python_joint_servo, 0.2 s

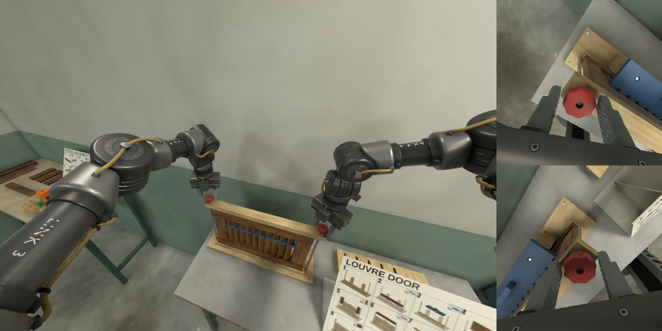R joints 112 42 -125 118 -66 5 -134, 466 -309 326, 0 0 -100, -90 -43 0, 46. L joints 98 -3 -119 45 -74 26 135, 660 104 326, 1 0 -100, -7 -100 0, 46. Torso joints 943. Base. Camera 138 -10 837, 82 -9 -56, -11 -99 0
right.servo_j([1.956, 0.731, -2.174, 2.053, -1.145, 0.096, -2.332])
right.gripper.move(0.046)
left.servo_j([1.715, -0.047, -2.077, 0.789, -1.292, 0.456, 2.364])
left.gripper.move(0.046)
torso.move(0.943)
base.move(0.000, 0.000, 0.000)

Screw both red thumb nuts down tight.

right.servo_j([1.958, 0.730, -2.178, 2.051, -1.141, 0.097, -2.488])
left.servo_j([1.704, -0.048, -2.050, 0.767, -1.315, 0.435, 2.493])
